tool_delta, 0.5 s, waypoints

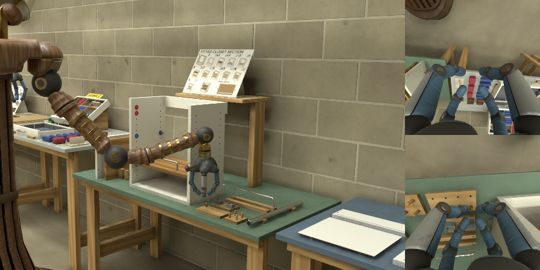R 20 633 2148, 1 99 11, 2 -11 99, 27, tips 0 -24 179, 24 0 179, 0 23 179, -23 0 179. L -1127 267 2810, 12 98 16, -98 14 -14, 50, tips 0 35 179, 35 0 179, 0 -35 179, -35 0 179. Base. Camera 726, 0 16 99, 100 -2 0

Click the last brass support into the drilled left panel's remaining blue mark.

R484511517513501494499i500500500r499500499 L500500500500500500499t500500500i500500500m500500499r501500500 B500500500
